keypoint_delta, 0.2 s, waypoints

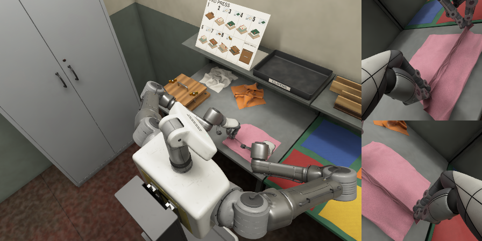R 285 1208 720, 1 100 0, 64 0 77, 0, tips 17 42 136, 25 52 135, 8 51 135, -11 46 60. L 142 1210 868, 0 100 0, -97 0 -23, 0, tips 17 -42 135, 25 -51 134, 3 -50 134, -11 -46 60. Base. Camera 2050, -10 76 64, 99 14 0

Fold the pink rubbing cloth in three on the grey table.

R507516506499500501499500501t503526490i498490496m498492495r500500500 L506516506499500500499500501t503477491i498506497m502508495r500500500 B500500500
